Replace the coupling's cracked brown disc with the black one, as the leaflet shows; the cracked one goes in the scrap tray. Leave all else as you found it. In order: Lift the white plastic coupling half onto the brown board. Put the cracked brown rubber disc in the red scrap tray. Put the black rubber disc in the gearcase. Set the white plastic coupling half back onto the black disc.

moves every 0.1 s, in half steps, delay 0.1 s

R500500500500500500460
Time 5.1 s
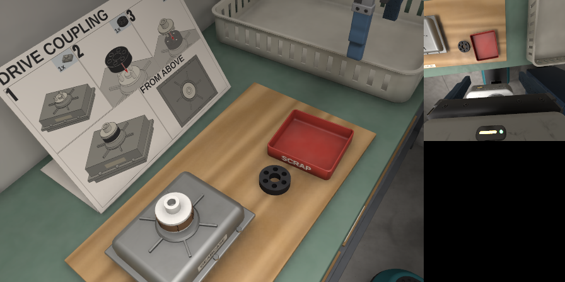C548 R555587376500600500564500577110e622510315

R487502493500500500460
R470504481500500500460
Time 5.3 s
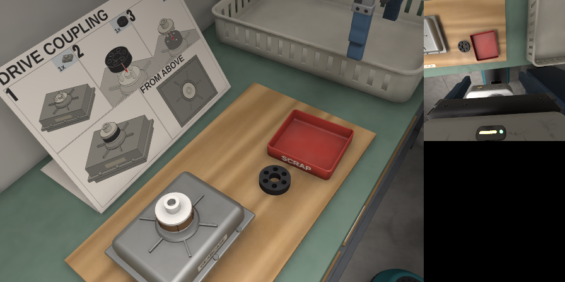C548 R555587376500600500564500577110e622510315

R444508468500500500460
R425510458500500500460
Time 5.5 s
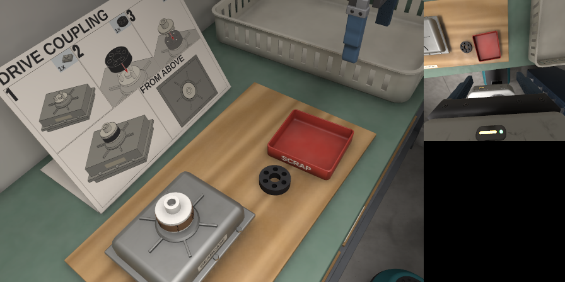C548 R551587373500600500564500577095e622510316

R410512450500500500460
R405514447500500500463
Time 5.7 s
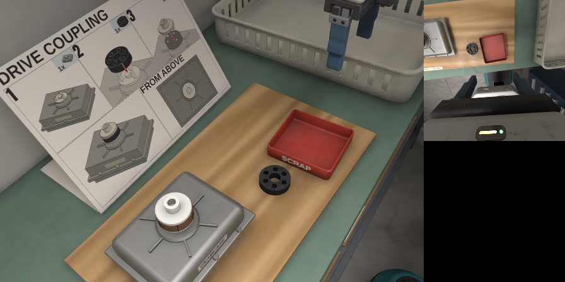C548 R543588369500600500564500577077e619510318

R405514445
R403514447
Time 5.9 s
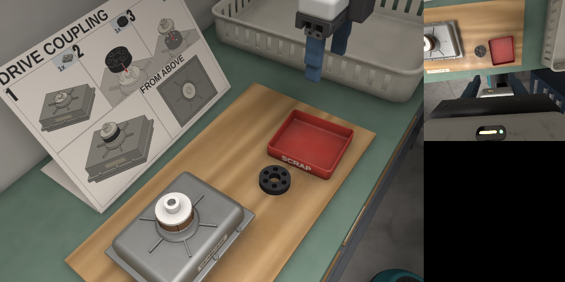C548 R536589364501600500564499577063e614510321

R403514447
R403514445
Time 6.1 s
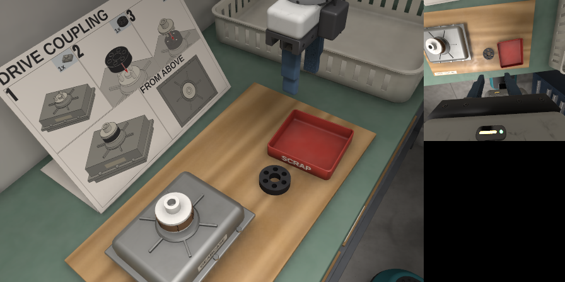C548 R524591357501600501564499577044e608510323

R405514445498498502500
R403514445
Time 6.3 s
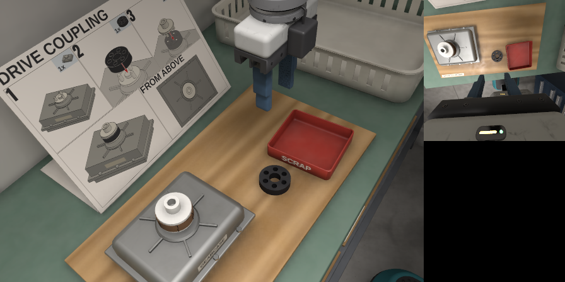C548 R514592351501600500564499577044e601512324

R403516447
R403516447
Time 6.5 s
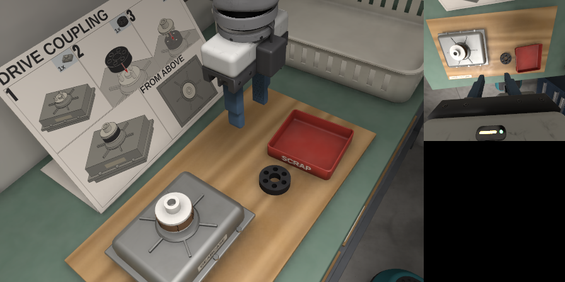C548 R505594346500600500563500577044e594513325

R407520446
R407528448
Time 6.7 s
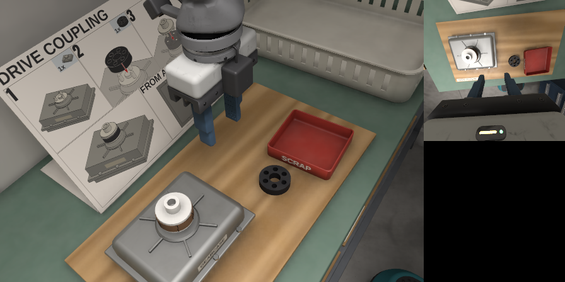C548 R495596340500600500563500577044e586516325

R416540453
R425554458
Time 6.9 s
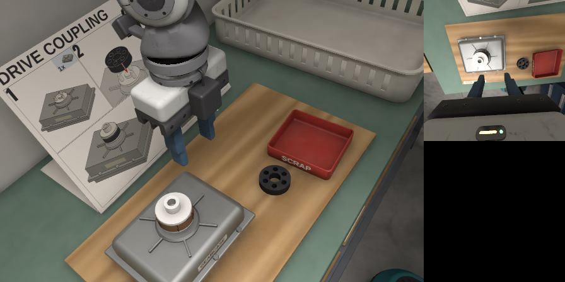C548 R486599335501600500563500577044e577519324

R448556470
R472552483
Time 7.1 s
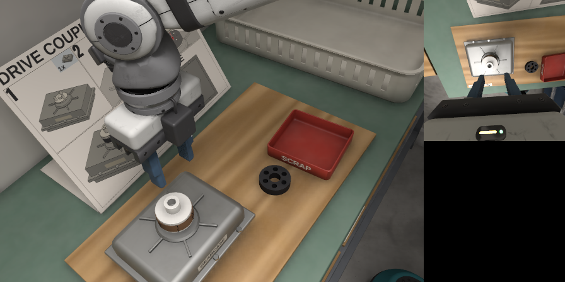C548 R479604331501600500563500577044e570523323

R489534495
R498516500
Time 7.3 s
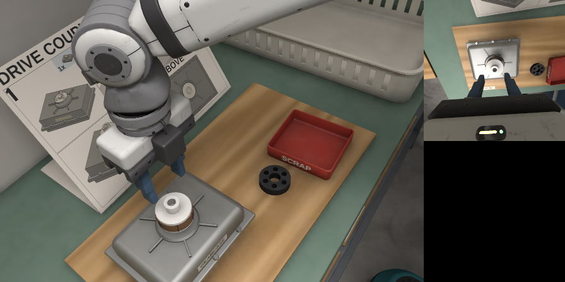C548 R477610329501600500563500577044e566525322

hold
hold
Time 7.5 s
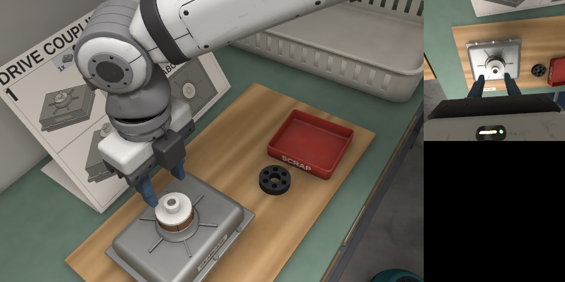C548 R476611329500600500563500577044e565526322

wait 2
R502516500500500500497
R502534502
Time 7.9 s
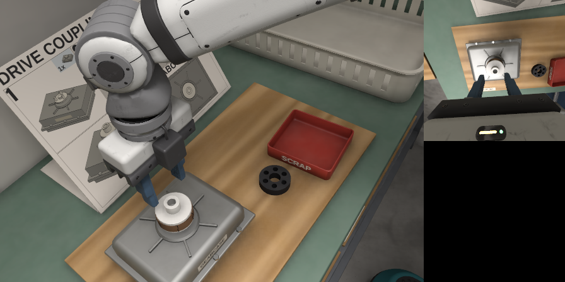C548 R477611329500600500563500577044e565526322

R502548502
R502548502
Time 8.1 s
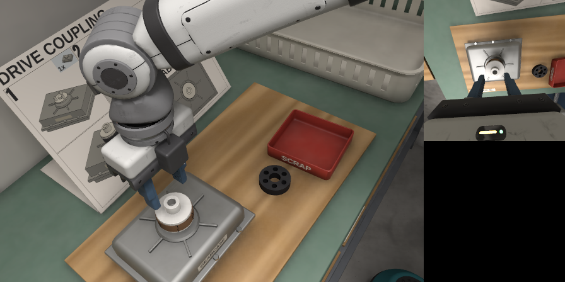C548 R477614329500600500563500577041e564526323

R502540500
R502528500
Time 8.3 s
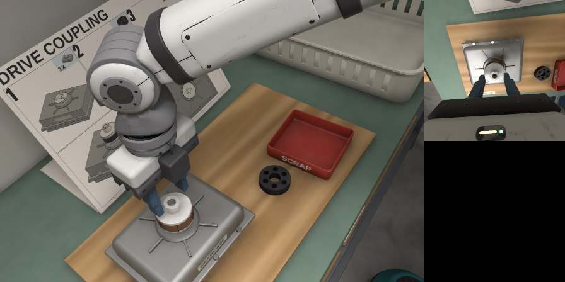C548 R477619330500600500563500577041e563527323

R502514500
hold
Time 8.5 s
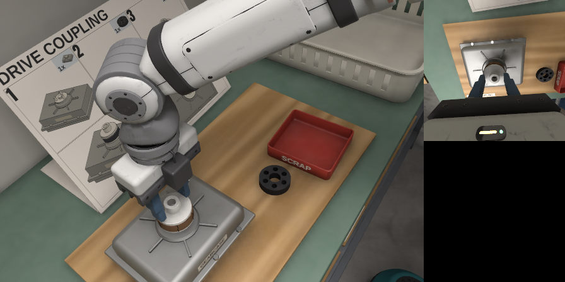C548 R477622330500600500563500577041e562528323

hold
R500500500500500500460
hold
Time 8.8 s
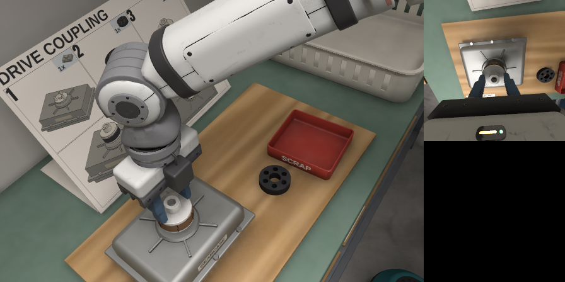C548 R477623330500600500563500577041e562528323

hold
hold
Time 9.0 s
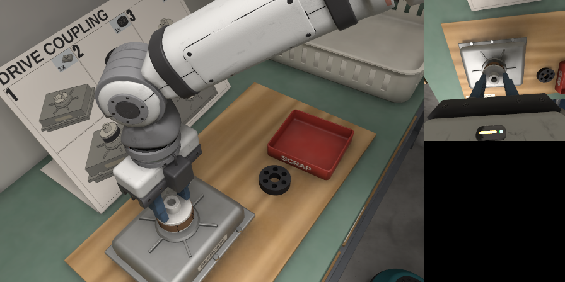C548 R477623330500600500563500577033e562528323

hold
hold
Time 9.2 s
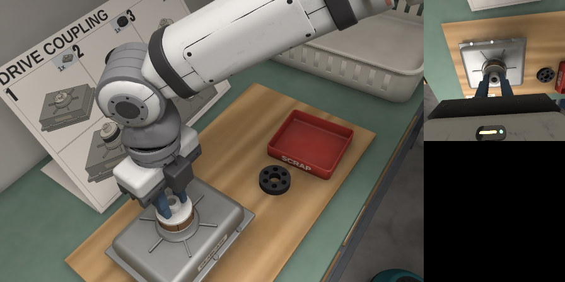C548 R477623330500600500563500577023e562528323

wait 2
R500476500
R500454504
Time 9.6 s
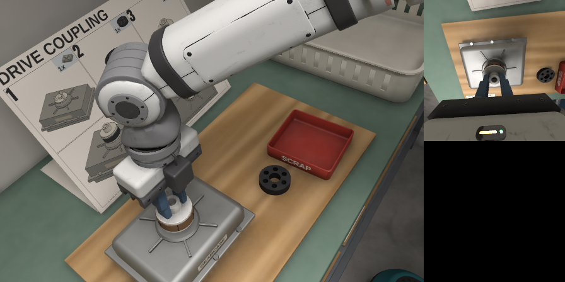C548 R477623330500600500563500577023e562528323

R506442517
R513450539
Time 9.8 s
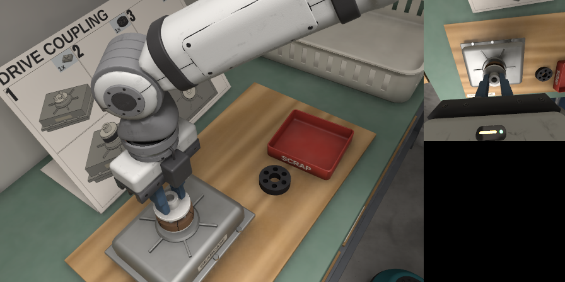C548 R477618330500600500563500577023e563527323

R520466568
R527484592
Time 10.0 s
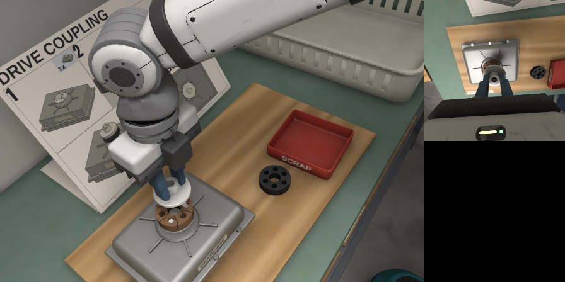C548 R478613333500600500563500577023e565526324

R530496603
R532504605502500500500
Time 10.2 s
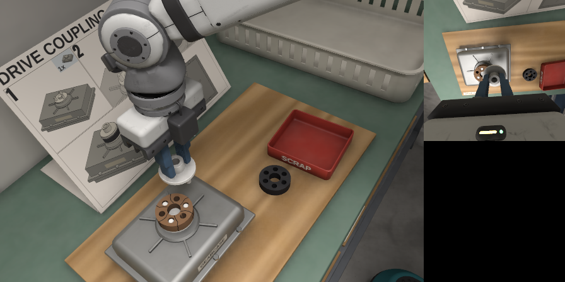C548 R480611342500600499563500577023e567525327

R530518601
R529534595
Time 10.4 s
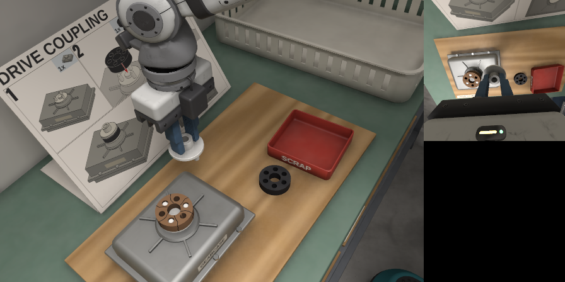C548 R483611353500600500563500577023e569524331

R524558582
R519578564
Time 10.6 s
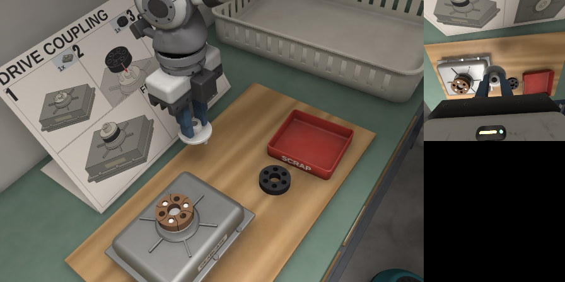C548 R486614363500600500563500577023e569525335

R513594543
R507598525
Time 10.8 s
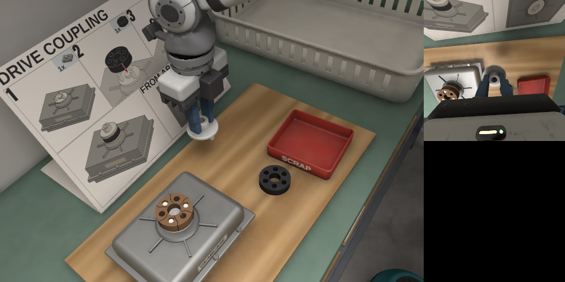C548 R488622370500600500563500577023e567527339

R503584512
R502566504
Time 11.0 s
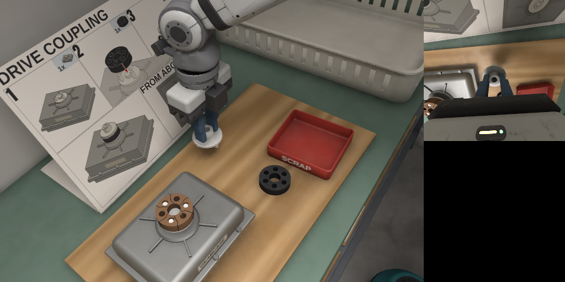C548 R489632373500600500563500577023e564530341

R500542500
R500528498
